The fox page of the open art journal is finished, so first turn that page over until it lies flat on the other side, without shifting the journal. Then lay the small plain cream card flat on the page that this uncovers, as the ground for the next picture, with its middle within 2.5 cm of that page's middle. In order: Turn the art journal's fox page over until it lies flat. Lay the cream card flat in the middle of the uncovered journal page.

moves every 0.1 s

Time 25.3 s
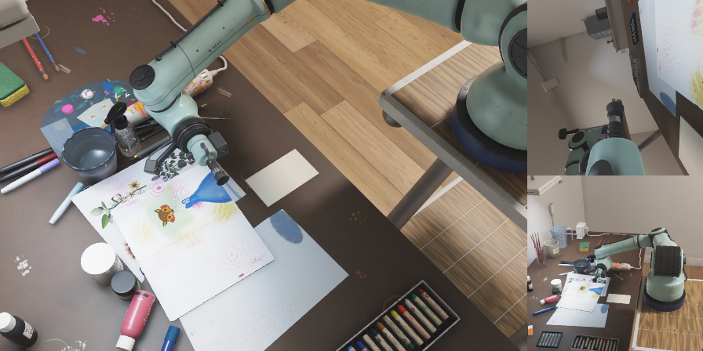C557 R481683365553499415500600499000e525633445

R501499500499500500500
R500499502497500498500
R498499505495500497500
R497499506493500496500
R498499505494500496500
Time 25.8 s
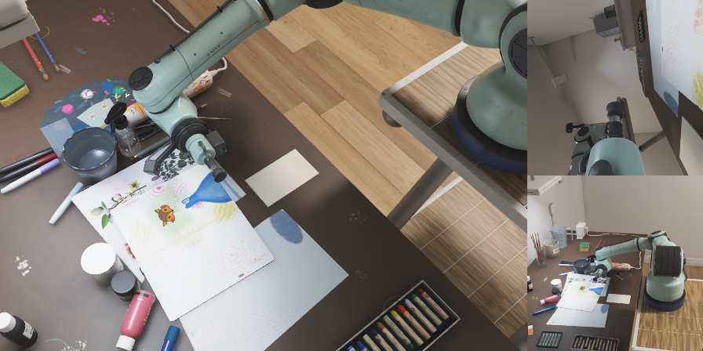C557 R480684367552489415506599491000e525637444

hold
hold
hold
R505503493511500508540e499483505
R509508487523500515500e497463509
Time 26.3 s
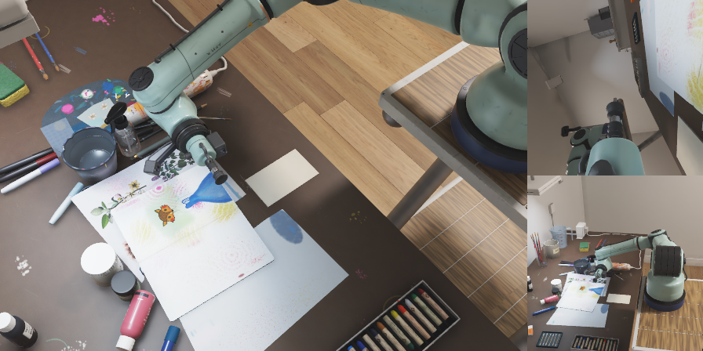C557 R481685365553502415499600501000e525636444

R511510486527500517500
R512510485527500517500
R512509485527500517500
R511509485527500517500e485440487
R511510485527500517500
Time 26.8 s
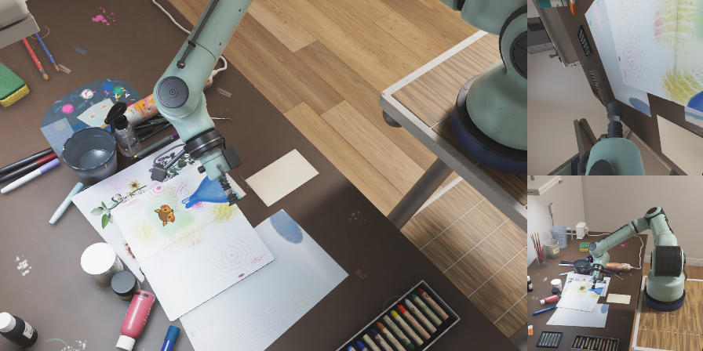C557 R486691357543558431469581549040e519606443

R511510485527500517500
R511510485527500517500
R510510485526500517500
R508507488521500514500e478440413
R507504491516500511500e486456417
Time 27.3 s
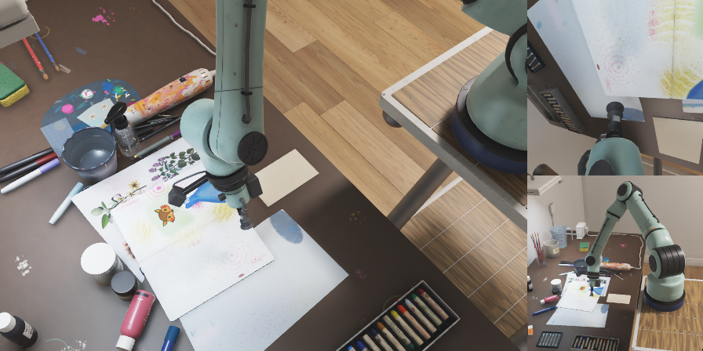C557 R491697350522591466452541578040e505569408

R507504492514500509500e491464410
R506504492514500509500e497471397
R505504492514500509500
R506504492513500509500
R506504493513500508500
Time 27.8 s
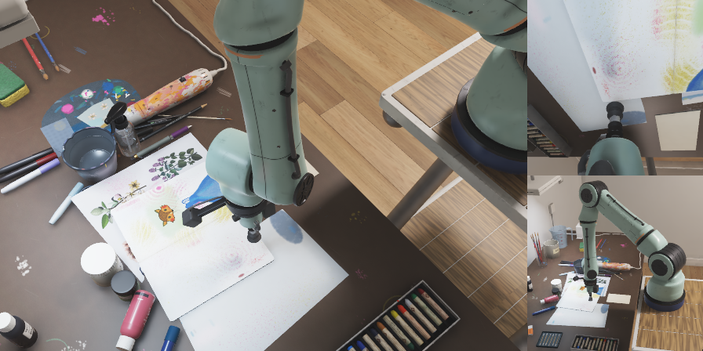C557 R494699346508599487448515584040e505556354

R505503494513500508500
R503502496509500506500
R502500498
hold
R501500500
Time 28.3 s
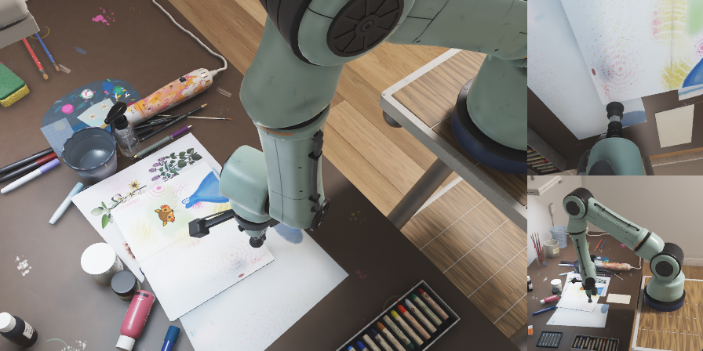C557 R495700344500600500447500585040e512559329

hold
R501499500
R502504498500500500460
R504515495500499500500
R504521494
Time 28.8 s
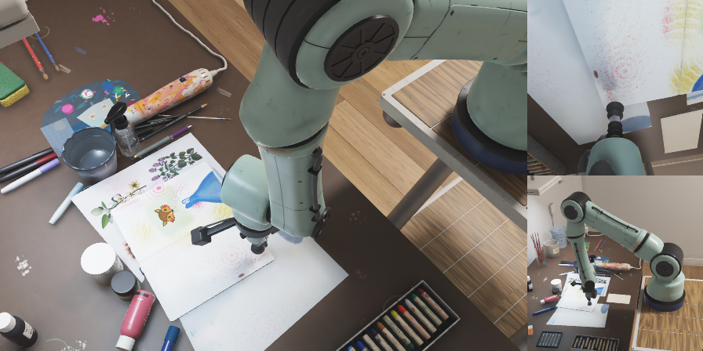C557 R496705342500600500446500584000e512562326

R503518496
R502512498
R502507500
R501504500
R501501500
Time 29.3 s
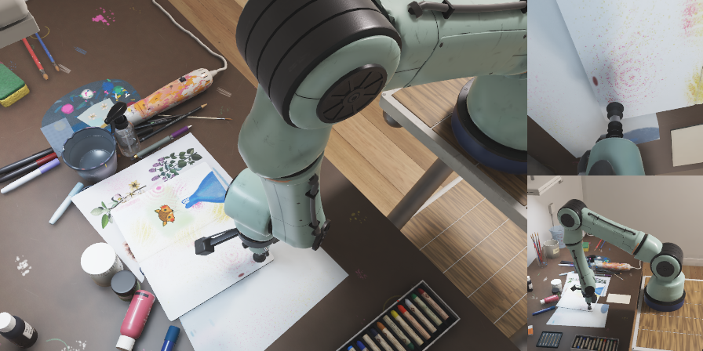C557 R496710341500600500446500584000e510569322

hold
hold
hold
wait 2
R500499501
hold
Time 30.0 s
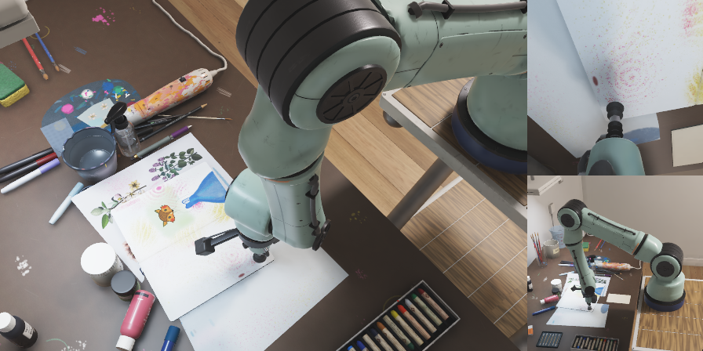C557 R496711341500600500446500584000e510569322

hold
hold
R501497501498500499500
R501494501495500497500
R501490501492500494500
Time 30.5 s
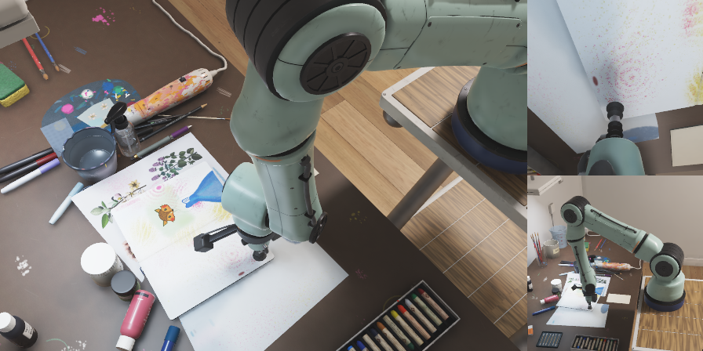C557 R496709342503600495446506584000e508567328

R500487501489500492500
R500485502487500492500
R499484503485501491500
R498483504485501490500e493509620
R496482505484500490500
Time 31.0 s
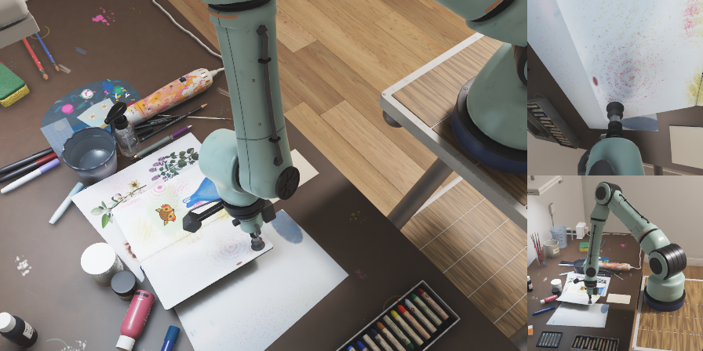C557 R496701343520594471450535579000e500564379

R497482505484500490500
R495483507484500490500
R495484507484501490500
R495484508484501490500
R495485508484500490500
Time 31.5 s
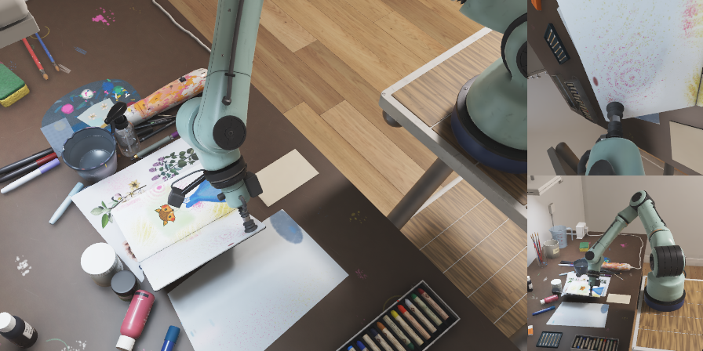C557 R493694347534578447458563566000e509584426

R495487509485500491500e522545543
R494488510485501491500e520543535
R494488511485501490500
R493489511484500490500
R493490512484500490500
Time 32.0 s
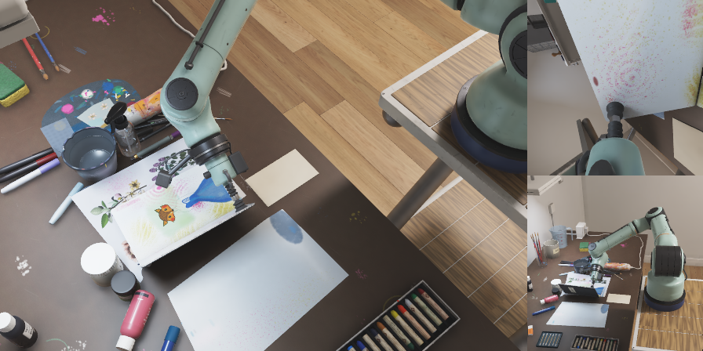C557 R488687353547549426474587541000e520606444

R493492512485500490500
R493493513485500491500
R492494513485500491500e510536504
R492494513485500491500
R493496513485500490500
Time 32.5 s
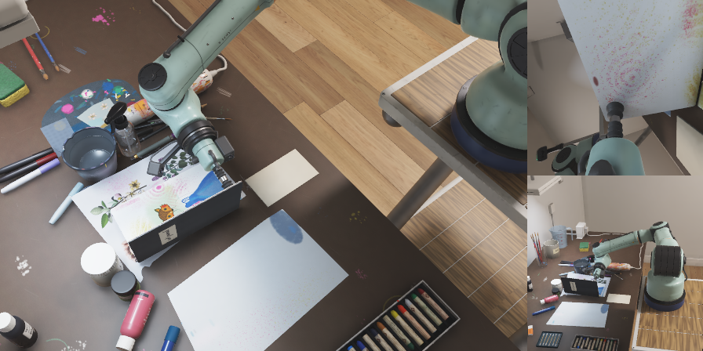C557 R484684361553517417491599514000e525625447

R492497513485500490500
R493498512486500491500
R494499510488500493500
R496499507492500495500
R499499505495500497500
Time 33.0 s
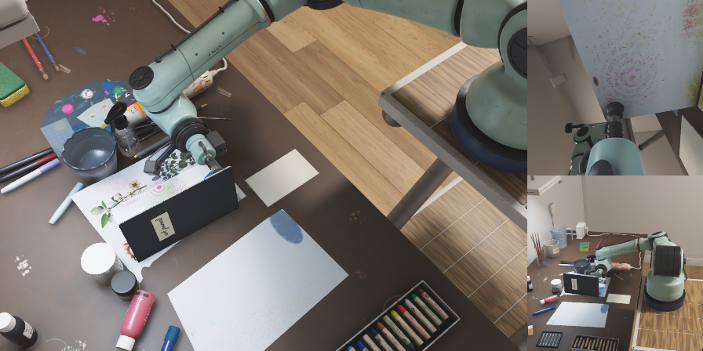C557 R480683367553491416505600493000e526638444

R500499502497500499500e498502497
hold
R501499500
hold
R501499500500500500530
hold
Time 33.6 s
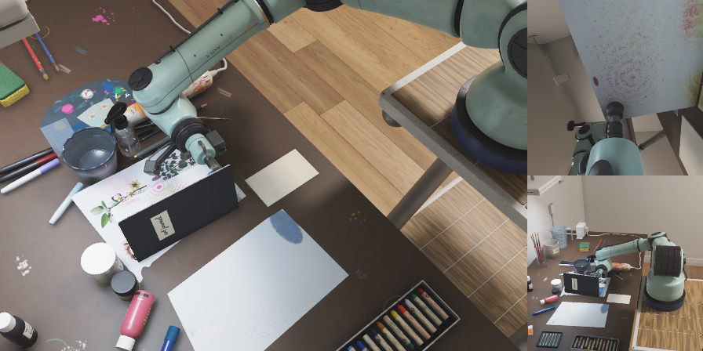C557 R480684367553489416506599491000e526639443

hold
hold
hold
hold
hold
R502498499501500501500
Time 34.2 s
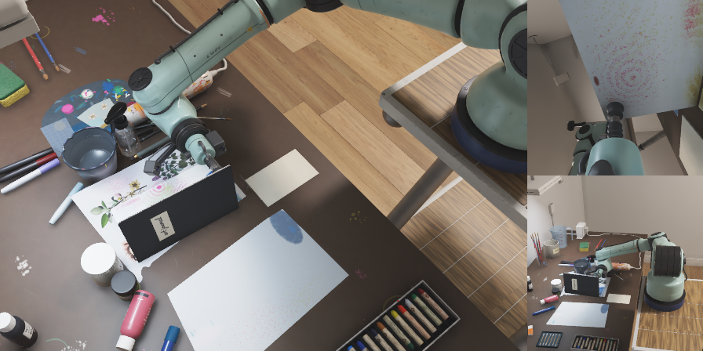C557 R480684367553489416506599491040e526639443

hold
R502499499501500501500
R502499498502500501500
hold
hold
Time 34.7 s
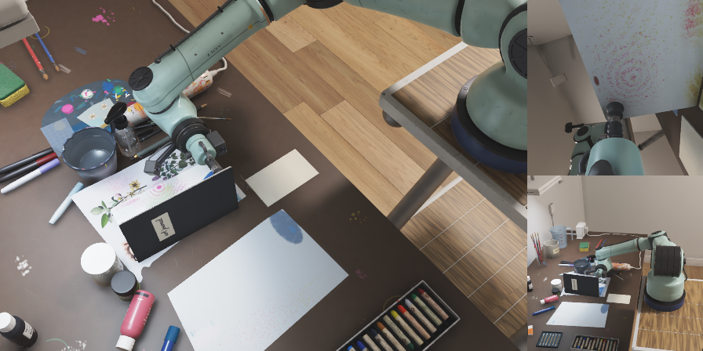C557 R480683366553492416504600493040e525637444

hold
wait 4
R502498498501500501500
R503498497502500502500
R503499497503500502500
R502499498
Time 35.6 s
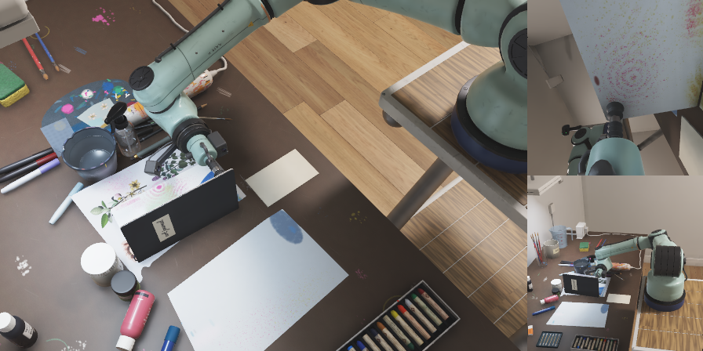C557 R481683365554496416502600496040e525636444

R502499499501500501500
R502499499501500501500
hold
hold
hold
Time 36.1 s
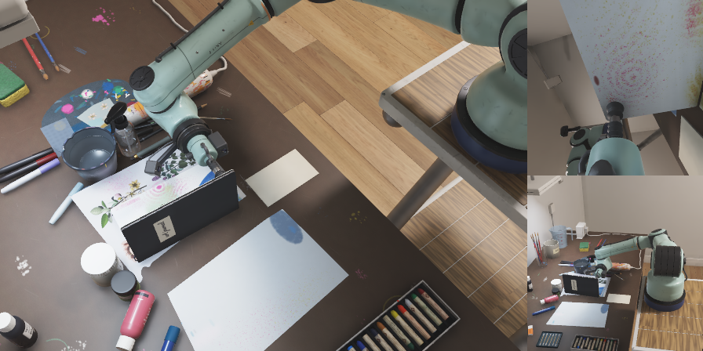C557 R481683365554497416502600497040e525635444

R501498499501500500500
hold
hold
hold
R502499500500500501460
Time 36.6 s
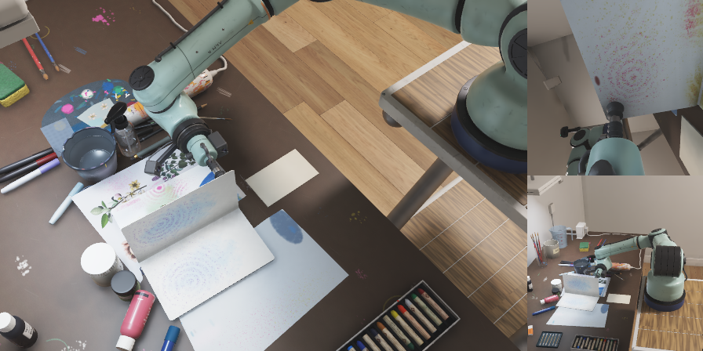C557 R481683365554497416502600498040e525634444

hold
R501499500
hold
hold
R501499501499500499500
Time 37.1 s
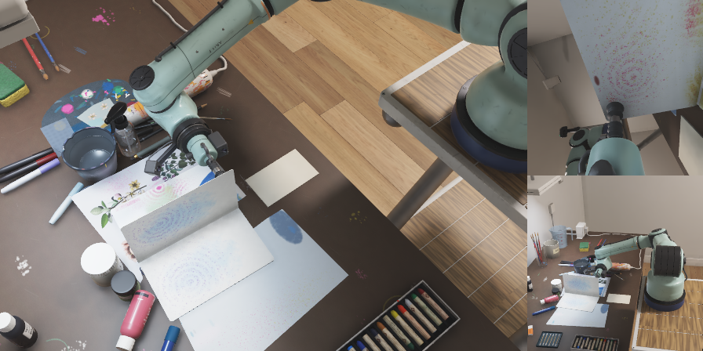C557 R481683365554497416501600498000e525634445

R500499502497500498500
R498499504496500497500
R498499505495500497500
R499500504495500497500
hold
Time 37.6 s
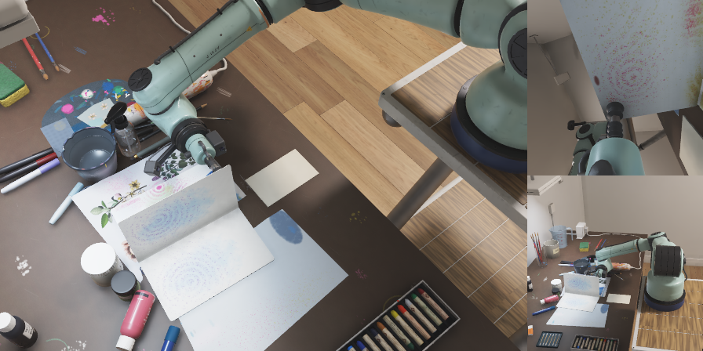C557 R480684367553488416506599490000e525639443

R501499500
hold
R501499500500500500530
hold
hold
